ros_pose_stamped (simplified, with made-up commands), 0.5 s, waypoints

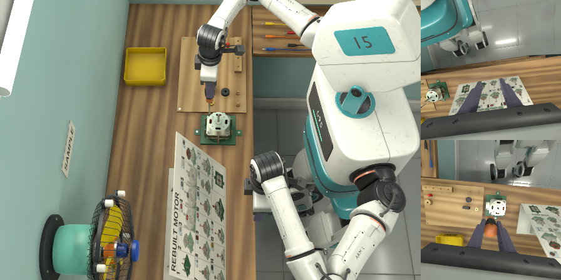R 405 -252 224, 0 0 -100, 23 97 0, 31. L 339 177 283, 0 0 -100, 16 99 0, 51. Base. Camera 526 628 1578, -6 -46 -89, -99 14 -1
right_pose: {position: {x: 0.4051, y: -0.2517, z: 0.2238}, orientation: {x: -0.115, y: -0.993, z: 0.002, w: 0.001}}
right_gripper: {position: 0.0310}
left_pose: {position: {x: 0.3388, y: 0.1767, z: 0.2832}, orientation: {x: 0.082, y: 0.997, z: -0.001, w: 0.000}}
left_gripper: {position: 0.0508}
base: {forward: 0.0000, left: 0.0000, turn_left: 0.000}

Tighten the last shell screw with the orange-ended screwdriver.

right_pose: {position: {x: 0.4088, y: -0.2487, z: 0.2227}, orientation: {x: -0.633, y: -0.774, z: 0.002, w: 0.002}}
right_gripper: {position: 0.0219}
left_pose: {position: {x: 0.3389, y: 0.1766, z: 0.2831}, orientation: {x: 0.082, y: 0.997, z: -0.001, w: 0.000}}
base: {forward: -0.0001, left: 0.0000, turn_left: 0.000}
